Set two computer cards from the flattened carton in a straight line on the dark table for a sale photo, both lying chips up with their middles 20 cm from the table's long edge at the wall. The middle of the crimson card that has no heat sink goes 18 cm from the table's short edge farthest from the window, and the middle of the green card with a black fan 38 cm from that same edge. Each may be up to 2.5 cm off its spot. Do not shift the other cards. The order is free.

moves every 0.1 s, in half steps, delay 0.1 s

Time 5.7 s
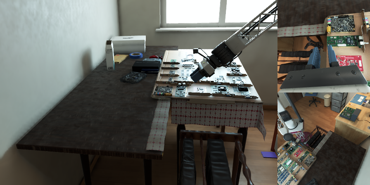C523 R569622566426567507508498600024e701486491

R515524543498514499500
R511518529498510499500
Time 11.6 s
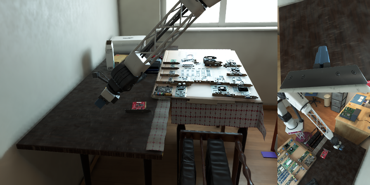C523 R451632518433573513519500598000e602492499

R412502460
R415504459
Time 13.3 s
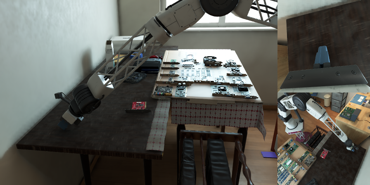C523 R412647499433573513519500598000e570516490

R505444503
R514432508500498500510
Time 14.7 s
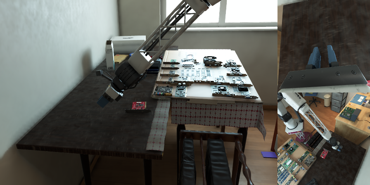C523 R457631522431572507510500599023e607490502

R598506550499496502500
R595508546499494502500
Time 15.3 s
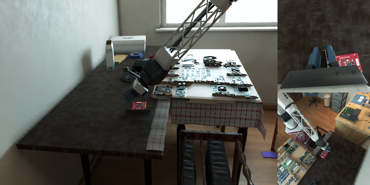C523 R483633535429570504506500600023e628487507

R512502507
hold
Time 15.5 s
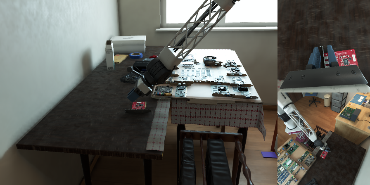C523 R488633537429570503505500600023e630486508

hold
R490514494
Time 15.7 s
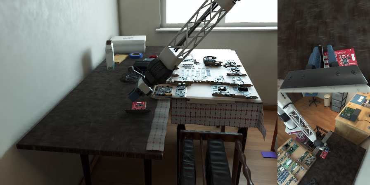C523 R489633538429570503505500600023e630486508

R479526488501500503500
R477540487502500505500
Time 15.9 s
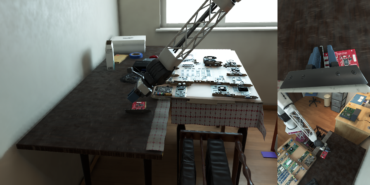C523 R487635537429570503505500600023e629487508

R479544488
R489544491501500503500
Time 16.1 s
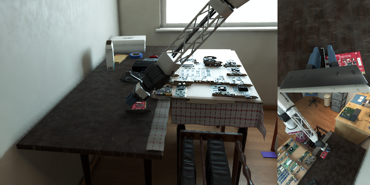C523 R485638536428569504505500600023e629493507

R494536494499500502500
R498524499
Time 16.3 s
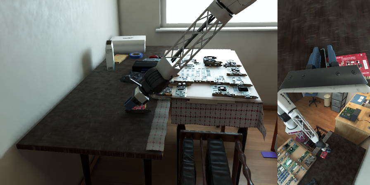C523 R484644535427568504505500600023e628499507

R500514500
R500508500
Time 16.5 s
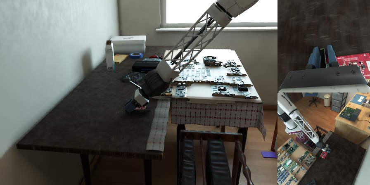C523 R484646535427568503505500600023e628501507

hold
hold
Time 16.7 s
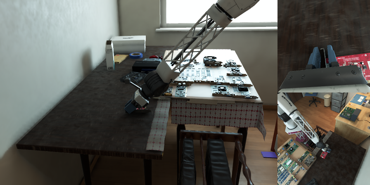C523 R484647535427568503505500600023e628502507

R500500500500500500477
hold
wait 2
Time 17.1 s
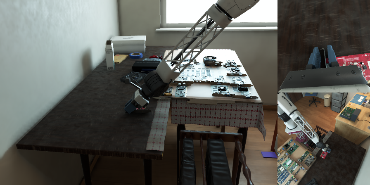C523 R484647535427568503505500600022e628502507

hold
hold
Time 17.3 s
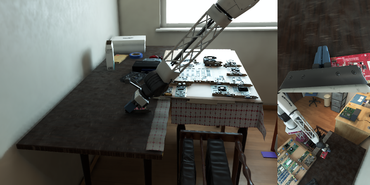C523 R484647535427568503505500600001e628502507

R500498500
R500490500
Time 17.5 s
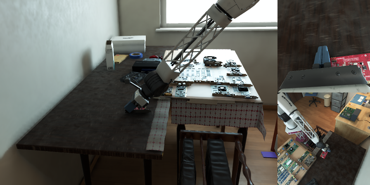C523 R484647535427568503505500600000e628502507

R500478500
R498462499
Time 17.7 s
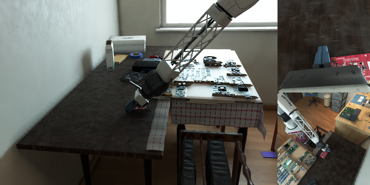C523 R484645535427568503505500600000e628502507

R497452498
R493456496
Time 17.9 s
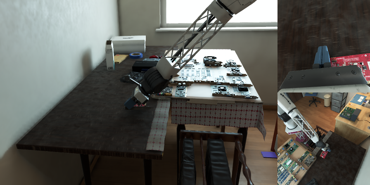C523 R483641535427568503505500600000e628499506

R489470496
R492486498
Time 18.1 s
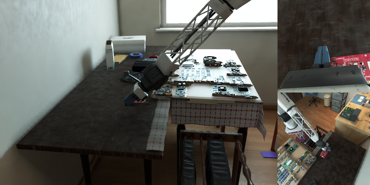C523 R483637534427568503505500600000e629494506

hold
hold
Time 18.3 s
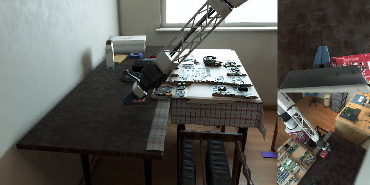C523 R482636534427568503505500600000e628493506

hold
R476496486
R450494474500502500500
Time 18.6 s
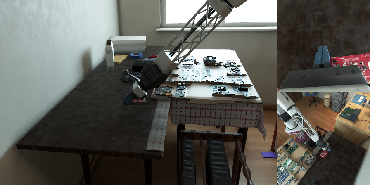C523 R481635534427568503505500600000e628493506

R430494465
R421492461502504501500
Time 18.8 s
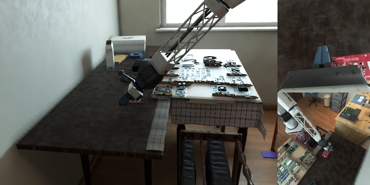C523 R477635531427568504505500600000e625494505

R413494454500504500500
R407494453500506500500
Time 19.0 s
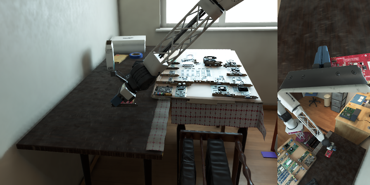C523 R466634526427568505507500600000e620496503

R403496453500506500500
R403498453500506500500
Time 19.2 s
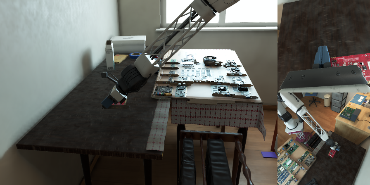C523 R456634521427568507509500600000e613498501

R404498451500506500500
R404498451502506501500
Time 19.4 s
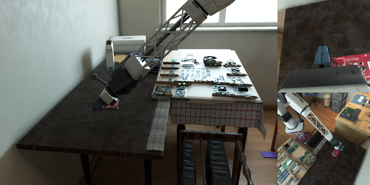C523 R445633516428569508511500599000e605501499

R404502451502504501500
R406506452500504500500e433542476
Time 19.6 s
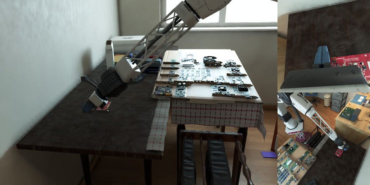C523 R438633512428568510513500599000e598504496

R411514455500504500500e437548478
R419522460499504502500e440552480
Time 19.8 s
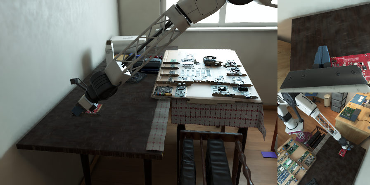C523 R427634506428568511514500599000e590508494

R438534468e451552484
R457542478e465552489
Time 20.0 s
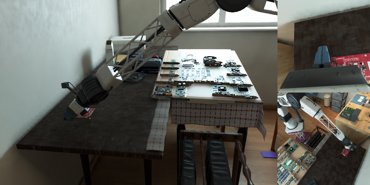C523 R418636502428568512516500599000e583513492

R478542490e480546495
R492538498e492538498
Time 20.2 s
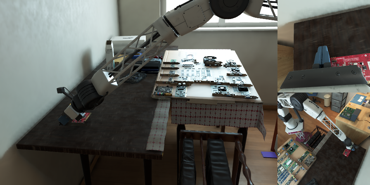C523 R413642499428568512516500599000e579519490

R500526500e498526499
R500516500e500516500
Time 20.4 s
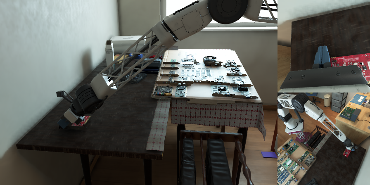C523 R412645499428568512516500599000e578523490

R500504500e500506500
Re500502500
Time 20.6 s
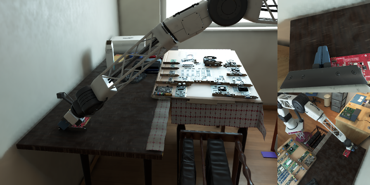C523 R412647499428568512516500599000e578525490

hold
hold
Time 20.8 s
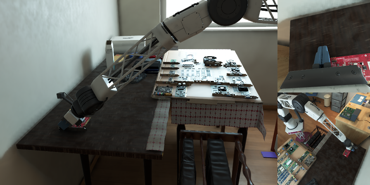C523 R412647499428568512516500599000e578524490

R500502500500500500524
hold
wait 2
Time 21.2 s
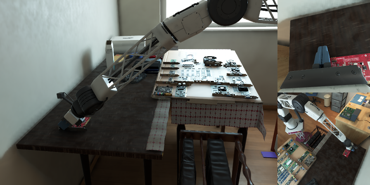C523 R412647499428568512516500599000e578524490

hold
hold
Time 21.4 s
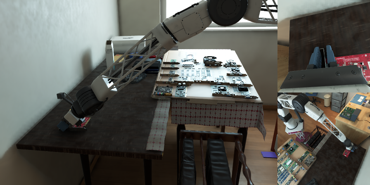C523 R413647499428568512516500599024e578525490

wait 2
R500492500
R500476500
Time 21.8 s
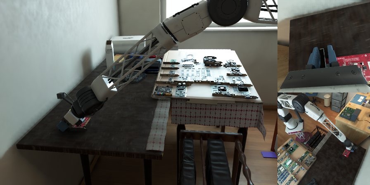C523 R412647499428568512516500599024e578525490

R500454500501500503500
R502434501502500505500
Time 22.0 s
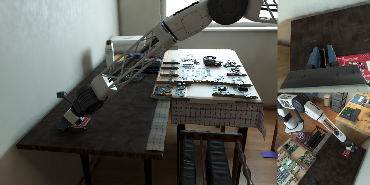C523 R412646499428568512516500599024e578523490

R517422507501498507500
R544420515500496504500
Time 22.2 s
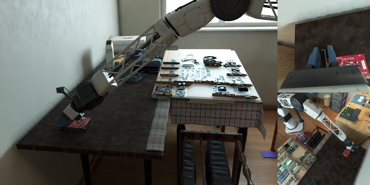C523 R413640499427567512516500599024e580519490

R572440527500496500500
R593466534502496497500
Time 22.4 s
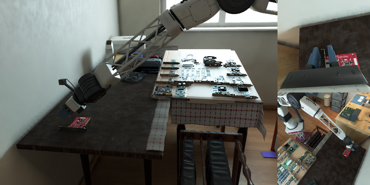C523 R417630501425565511515500599024e586513491

R607492539501496494500
R609498538501494494500
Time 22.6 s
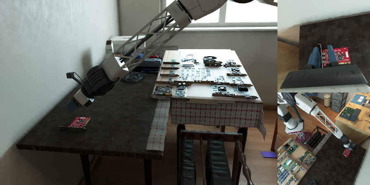C523 R424626503425565510514500599024e593505493

R608498537501494494500
R608498540501494494500
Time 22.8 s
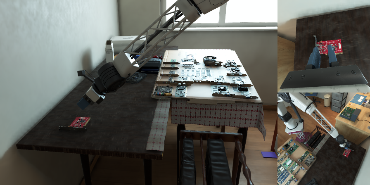C523 R438625508426567509511499599024e601499495

R609500538501494494500
R609498538501494494500
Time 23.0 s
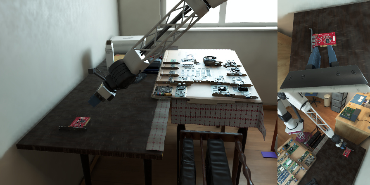C523 R450625512428568508509498600024e608493497

R608498540502494497500
R607498539502494497500
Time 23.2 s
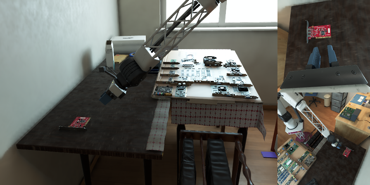C523 R461624516429570506507498600024e615488499

R607500539500496496500e559452517
R608498537499494497500
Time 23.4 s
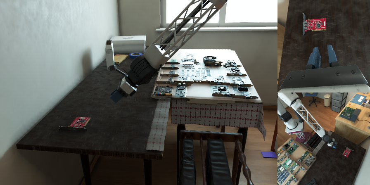C523 R473624521429570505505497600024e623484500

R608498540
R608498537501496498500
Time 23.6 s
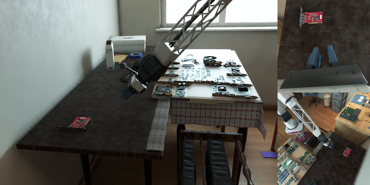C523 R481624524430571504503497600024e630479502

R607496539501496498500
R607496539499496497500
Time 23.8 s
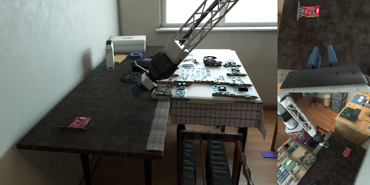C523 R493624528430571503502497600024e638476503

R607496539500496500500
R607496539
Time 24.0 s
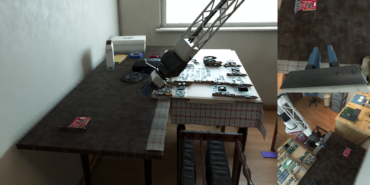C523 R507623533430571502500497600024e645473504

R607498539500498500500
R607498539e562472505
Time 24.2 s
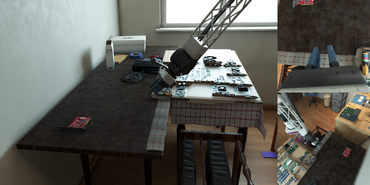C523 R519623537429571501499497600024e653471504

R607498539499500502500e563474503
R607496539499502502500e565480498
